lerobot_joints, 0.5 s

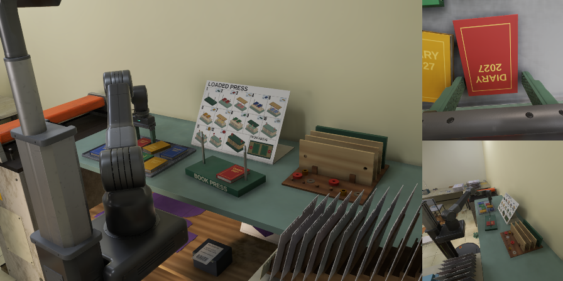R joints -46 78 26 0 76 46, 624 498 18, 0 0 -100, 0 100 0, 87. Torso joints 510. Base. Camera -643 -861 760, 73 56 -39, 59 -81 -7
{"j1.pos": -46.4, "j2.pos": 78.0, "j3.pos": 26.1, "j4.pos": -0.1, "j5.pos": 75.9, "j6.pos": 46.4, "grip.pos": 79, "t1.pos": 509.7, "forward.pos": 0.0, "left.pos": 0.0, "turn_left.pos": 0.0}

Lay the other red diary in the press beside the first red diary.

{"j1.pos": -46.4, "j2.pos": 78.0, "j3.pos": 25.9, "j4.pos": -0.1, "j5.pos": 76.2, "j6.pos": 46.5, "grip.pos": 30, "t1.pos": 509.7, "forward.pos": 0.0, "left.pos": 0.0, "turn_left.pos": 0.0}
